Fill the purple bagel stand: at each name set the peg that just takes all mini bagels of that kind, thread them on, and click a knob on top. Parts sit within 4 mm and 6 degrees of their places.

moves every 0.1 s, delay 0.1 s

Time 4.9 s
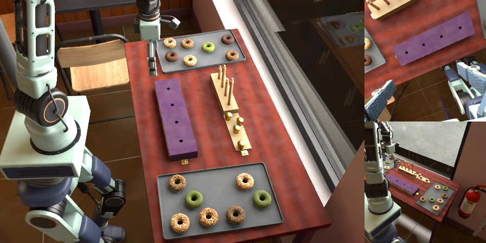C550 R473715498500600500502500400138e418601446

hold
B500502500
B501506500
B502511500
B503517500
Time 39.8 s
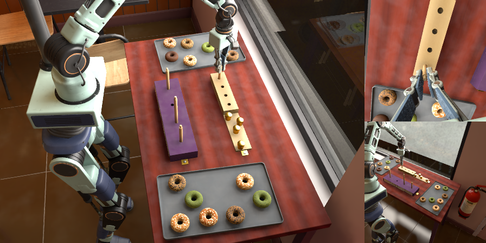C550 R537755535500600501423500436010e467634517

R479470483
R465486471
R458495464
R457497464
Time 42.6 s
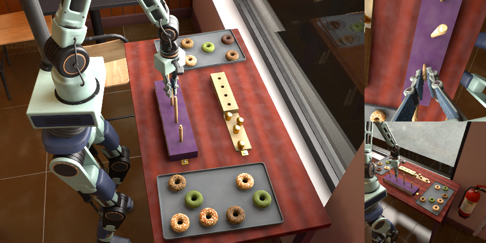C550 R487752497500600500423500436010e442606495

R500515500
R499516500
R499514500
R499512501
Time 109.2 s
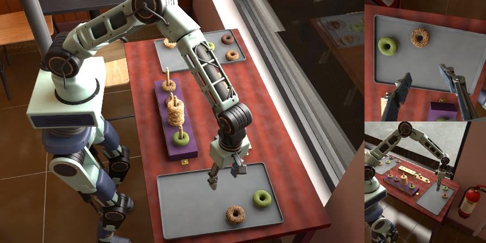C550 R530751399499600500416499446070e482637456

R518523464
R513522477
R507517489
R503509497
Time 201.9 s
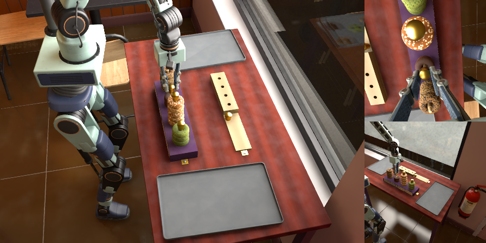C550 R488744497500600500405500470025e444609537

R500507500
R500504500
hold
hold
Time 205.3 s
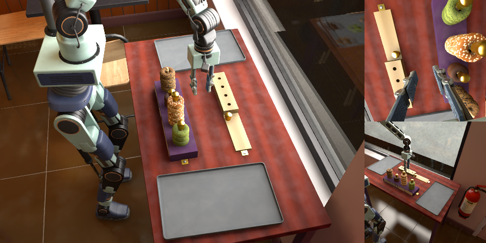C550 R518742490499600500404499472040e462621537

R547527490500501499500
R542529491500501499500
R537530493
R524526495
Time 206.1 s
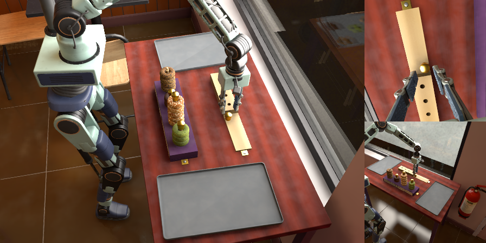C550 R542761485499600500404499473040e483646530

hold
R500508499
R500516498500500499500
R500520498e506512501
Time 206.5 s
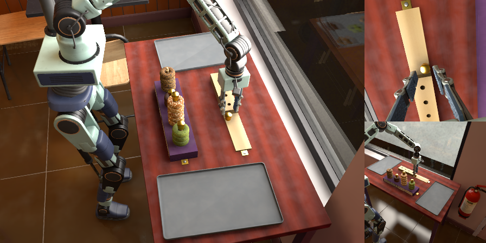C550 R542763485500600500404500473040e483646530

R500517500e505511502
R500510501
hold
hold
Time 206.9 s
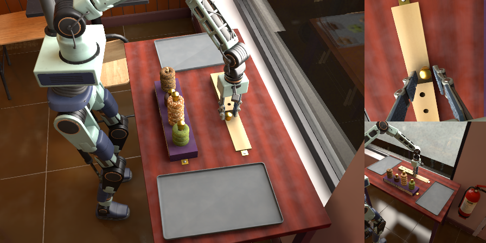C550 R542769485500600500404500473040e485650529

R500500500500501500460
R500500500
hold
hold
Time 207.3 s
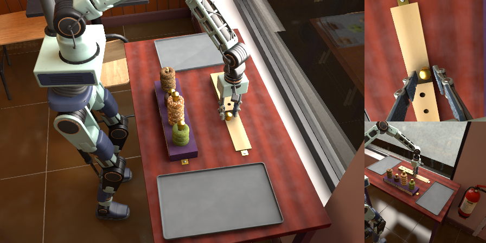C550 R542769485500600500403500474040e485650529

hold
hold
hold
hold
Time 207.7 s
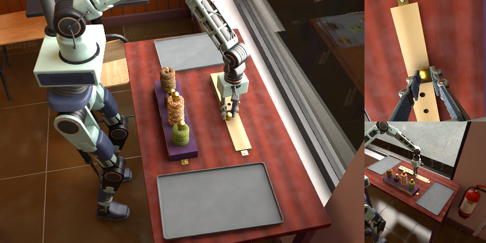C550 R542769485500600500403500474026e485650529

hold
hold
R500491500
R499480500
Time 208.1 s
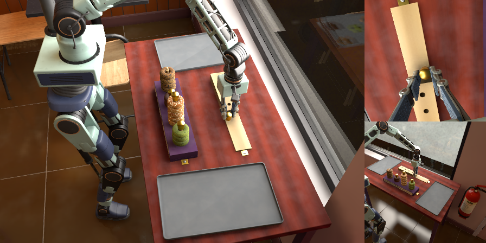C550 R542769485500600500403500474025e485650529

R496466502
R492458505
R479459512
R465467519
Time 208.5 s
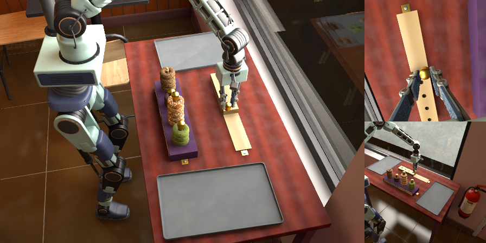C550 R539754486501600500403501474025e480641531

R458473523
R457475524
R456476525
R456476524e459469516
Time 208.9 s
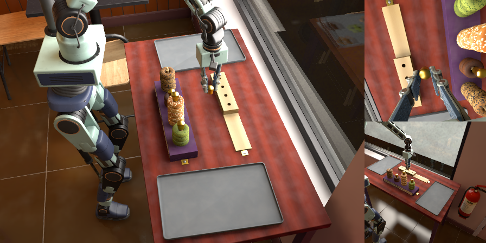C550 R521742496502600500403502474025e465624539

R456476524e455471513
R456475525
R455475525
R456476524499499501500
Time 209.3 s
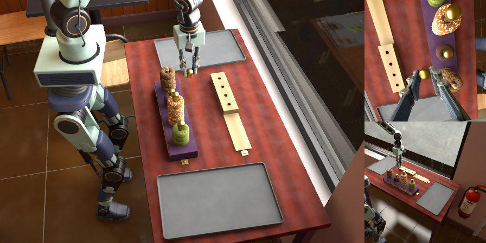C550 R502731507502600500403502474025e444610543

R458483523
R464493520
R478505512
R491513504
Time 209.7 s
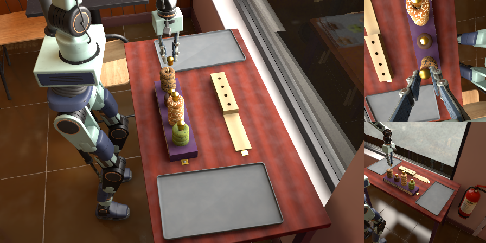C550 R486726517501600500404501473025e421600536

R499510501
R500503500
hold
hold
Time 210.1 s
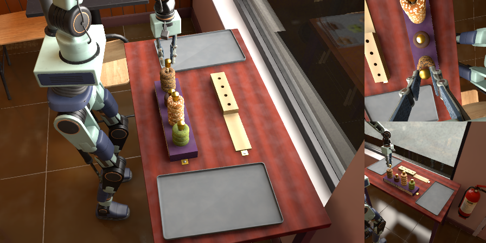C550 R484729517501600499404500473025e422601537

R499504504
R497508508
R498509507
R499508504
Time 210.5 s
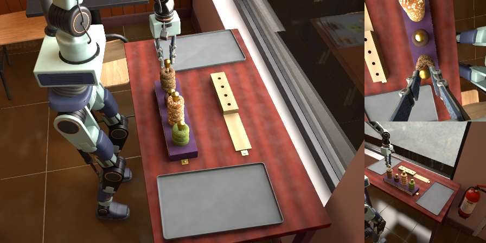C550 R484731519501600499404500473025e422601538

R500507502
R500507500
hold
R500501500
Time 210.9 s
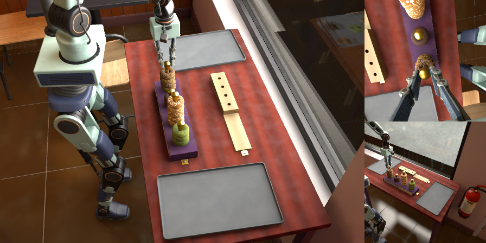C550 R484734519501600499404500473025e425602540

hold
hold
R500503500
R500506500
R500508500
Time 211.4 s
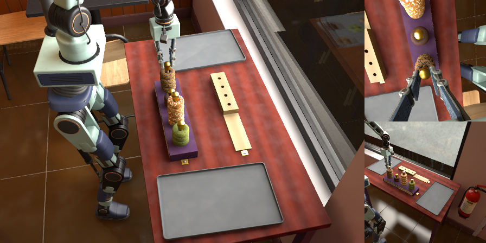C550 R484735520501600500404500473025e425602540

R499508500
R499509500
R499511500
hold
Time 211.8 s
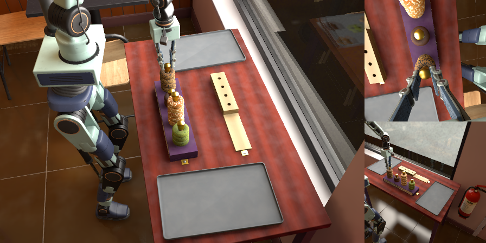C550 R484737519501600500404501474025e427603542

R498511501
hold
R498511501500500502500
hold
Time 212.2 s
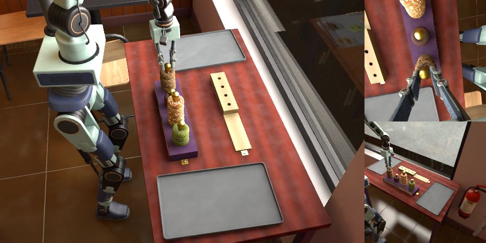C550 R484737519502600500404502474025e427603541

hold
R498505501
R498501501500500501515
R499500500
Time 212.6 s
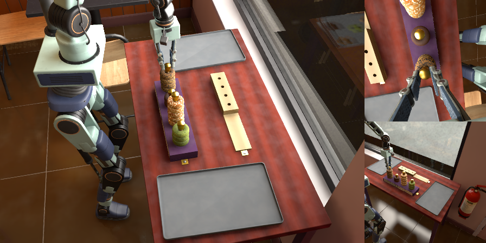C550 R484737520502600499404501474025e427603541

R499499500
hold
hold
hold
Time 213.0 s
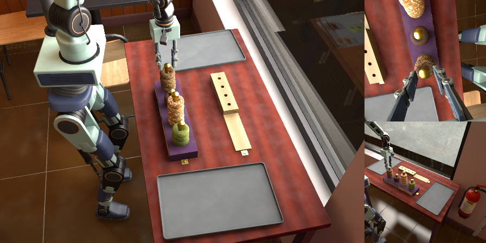C550 R484736520501600500404501474040e427603541

hold
hold
R500499500
R500493500
R501485500500500500540
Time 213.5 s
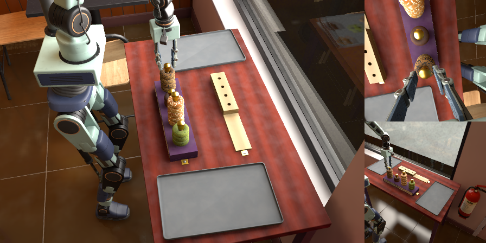C550 R484736520501600500403501474040e427603541

R502473500
R505464500
R511463500e483494483
R517467500e494498494
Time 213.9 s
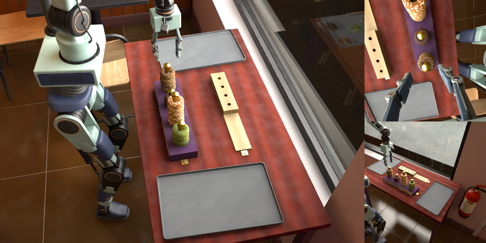C550 R485723519501600500404501474073e418599533

R516476500
R511485499
R505493499
hold
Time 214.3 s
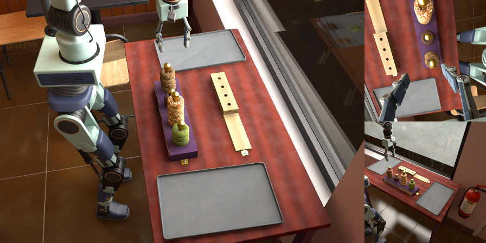C550 R491714519501600500403501474080e416599531

hold
hold
hold
hold
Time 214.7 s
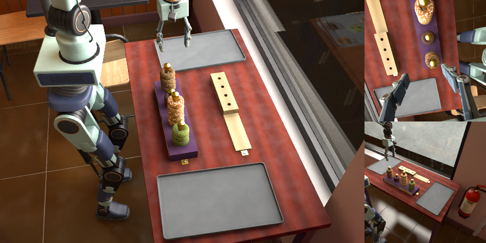C550 R491714519501600500403501474080e416599532

hold
hold
hold
hold
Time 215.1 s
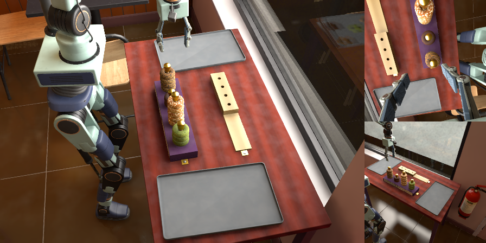C550 R491714519501600500403501474080e416599532

done
